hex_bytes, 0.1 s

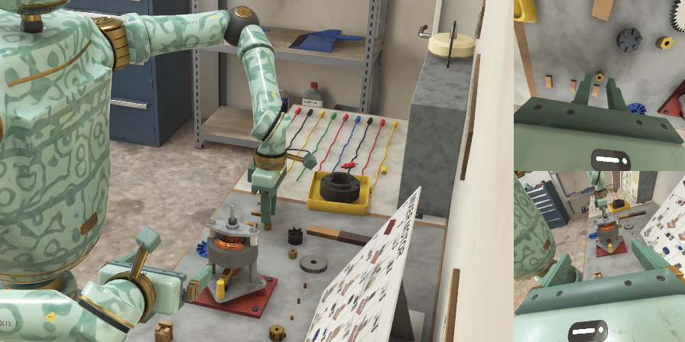R -120 612 855, 26 30 92, 96 0 -27, 110. L 42 783 1300, 0 100 -1, -30 -1 -95, 28. Base. Camera 823, 1 46 89, 100 -2 0

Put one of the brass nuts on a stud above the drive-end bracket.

8008008008008008000008008038467FE80180DBF5800800800
